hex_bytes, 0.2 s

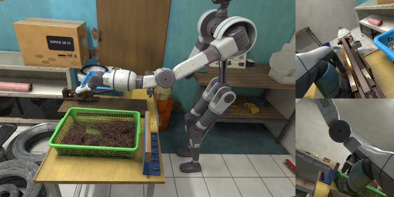R 74 695 1193, 1 55 -84, -10 -83 -54, 24, tips 21 35 154, 29 79 155, 6 81 154. L -413 769 1151, -6 99 12, 100 5 8, 13, tips 24 -35 133, 26 -81 135, 8 -54 93. Base. Camera 816, 4 53 85, 100 -8 0

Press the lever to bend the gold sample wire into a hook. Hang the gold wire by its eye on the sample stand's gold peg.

8018058007FF7FD7F6EC5800800800800800800800800800800800800800800800E4E800800800800800800800800800800800800
